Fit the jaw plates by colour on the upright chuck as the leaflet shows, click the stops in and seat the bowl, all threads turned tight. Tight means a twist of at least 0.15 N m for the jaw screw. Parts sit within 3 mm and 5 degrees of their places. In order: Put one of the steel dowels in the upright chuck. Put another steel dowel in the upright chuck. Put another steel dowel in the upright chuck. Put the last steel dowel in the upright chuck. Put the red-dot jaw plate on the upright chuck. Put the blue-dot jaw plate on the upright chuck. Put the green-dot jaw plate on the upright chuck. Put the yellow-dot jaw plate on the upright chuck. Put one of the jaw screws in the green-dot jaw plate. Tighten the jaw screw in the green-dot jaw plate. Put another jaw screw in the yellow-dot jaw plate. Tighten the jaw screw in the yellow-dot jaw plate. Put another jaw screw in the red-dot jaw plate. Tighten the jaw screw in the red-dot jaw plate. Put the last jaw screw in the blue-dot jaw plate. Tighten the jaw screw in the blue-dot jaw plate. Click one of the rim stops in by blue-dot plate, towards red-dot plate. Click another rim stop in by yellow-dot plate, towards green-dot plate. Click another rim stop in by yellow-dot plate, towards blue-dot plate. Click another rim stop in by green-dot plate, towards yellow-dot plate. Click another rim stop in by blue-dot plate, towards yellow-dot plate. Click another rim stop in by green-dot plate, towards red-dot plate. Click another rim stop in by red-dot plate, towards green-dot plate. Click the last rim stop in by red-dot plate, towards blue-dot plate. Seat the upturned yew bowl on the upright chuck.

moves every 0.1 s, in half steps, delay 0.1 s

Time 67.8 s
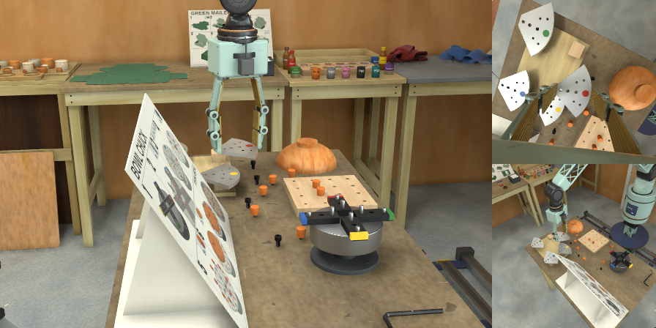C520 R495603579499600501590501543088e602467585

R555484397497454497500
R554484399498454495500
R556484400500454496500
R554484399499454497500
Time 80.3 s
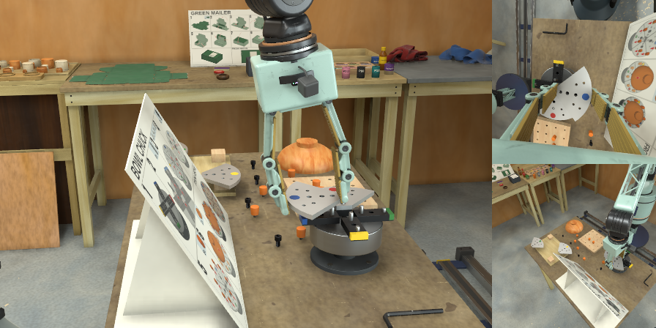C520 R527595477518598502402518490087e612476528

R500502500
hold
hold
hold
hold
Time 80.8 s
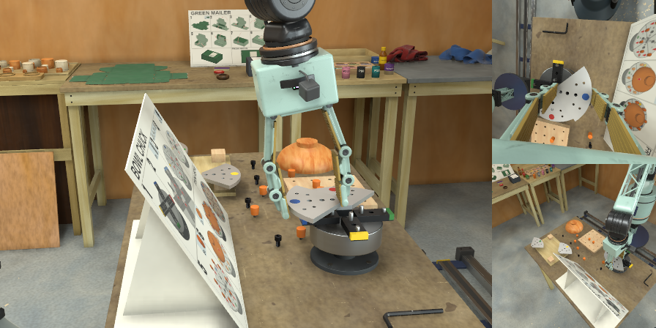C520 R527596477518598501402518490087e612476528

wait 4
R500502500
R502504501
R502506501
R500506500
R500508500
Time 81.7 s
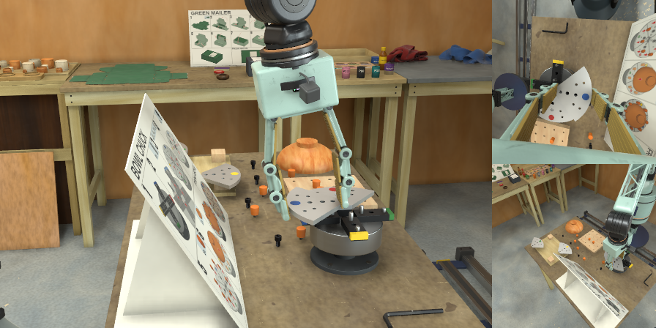C520 R527596477518598501402518490087e612476528

R500508500
R500508500
R500510500
R500512500
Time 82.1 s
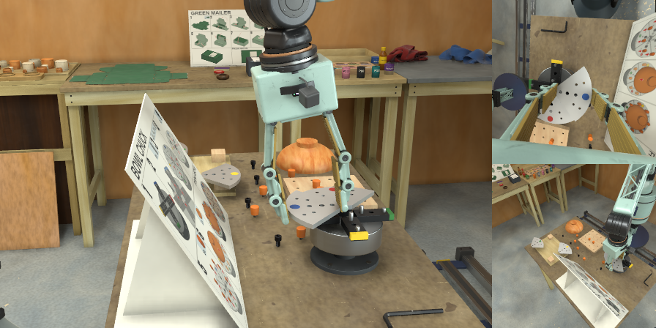C520 R527598477518598501402518490087e611477528

R500510500
R500510500
R500510500
hold
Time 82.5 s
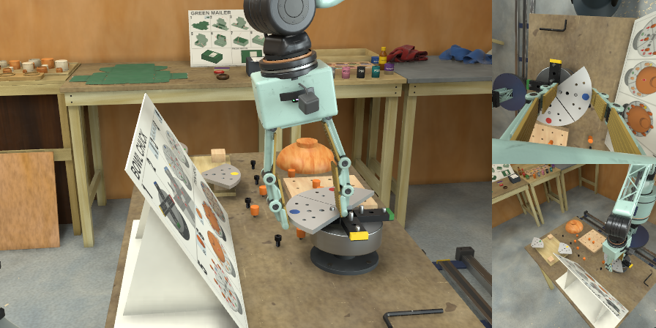C520 R527601477518598501402518490087e611478528

hold
R500502500
R500500500500500500510
hold
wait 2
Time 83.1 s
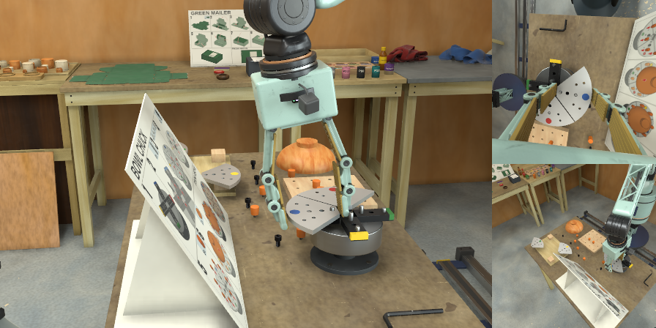C520 R527601477518598501402518489097e611478528

R500496500
R496478500
R491458500
R483446512
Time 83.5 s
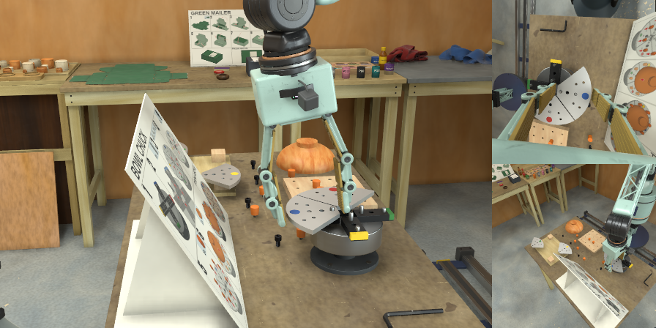C520 R527598477518598501402518489097e611478528

R475448526499500502500
R464466550499500502500
R456484568500500504508
R447502588500500504500
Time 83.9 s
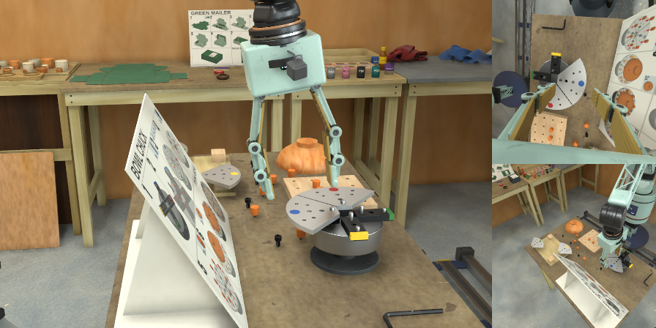C520 R521589484516599501402516489097e610475532

R445506598499500506500
R442510605499502508500
R444510604500502509500
R442510605501500512500
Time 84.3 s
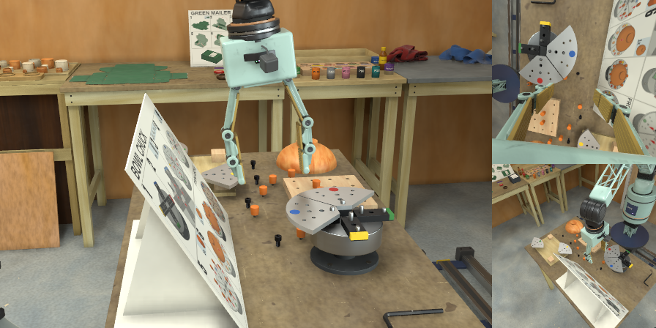C520 R510590504512599500401512490105e606475543

R442510604501500512500
R442510604501500512500
R442510604501500512500
R442510604501500512500
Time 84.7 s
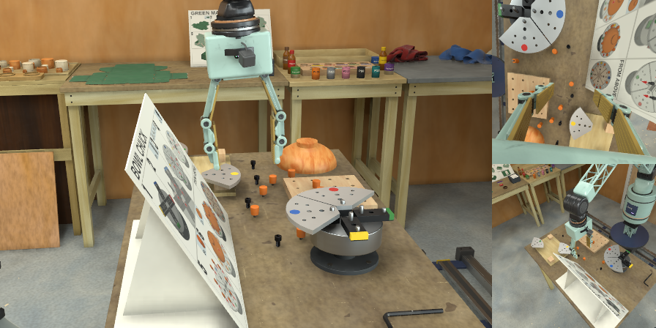C520 R498592525506600500401506490105e602475555

R442510604501500512500
R442510604501502512500
R441512603501502512500
R441510603499500513500
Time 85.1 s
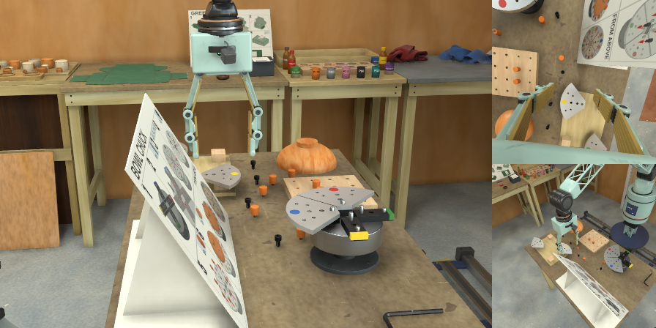C520 R486595546500600499400500490105e598477566

R441512603499500513500
R442510604501502512500
R442510604501502512500
R443510602501500512500
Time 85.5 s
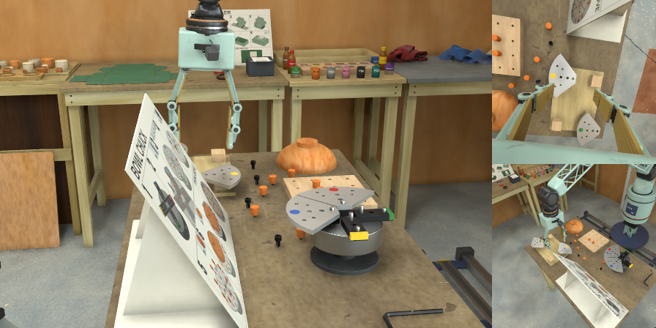C520 R474596567493600498401493491105e593481578

R440512605501500512500
R441512603501500512500
R442512599501500512500
R449512589
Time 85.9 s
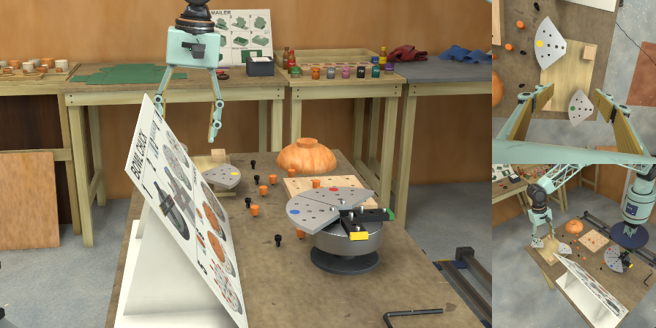C520 R462599589488599498401488491105e588489590

R456516574501502507500
R466526551501502507500
R476532529
R485528509502500505500
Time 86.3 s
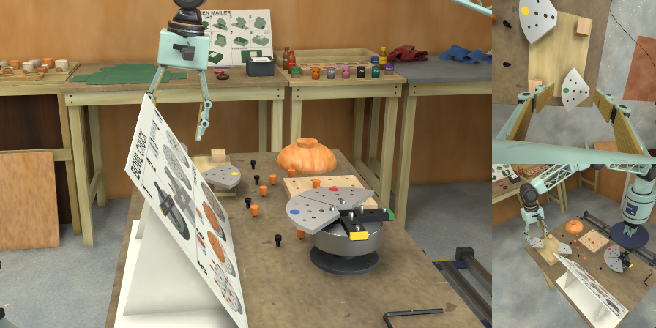C520 R454602602484599498402484491105e584500599

R493520501
R499506497
hold
hold
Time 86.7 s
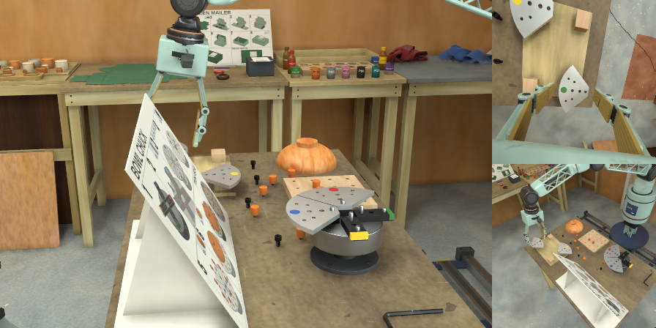C520 R452606603483599498402483491105e583502600

R500500500
R498504499
R496516498
R495528498
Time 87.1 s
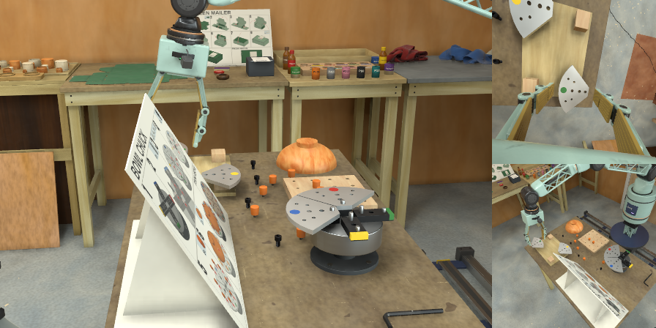C520 R452606603483598499402483491105e583501599

R494534499
R494528499
R496520500
R496516500
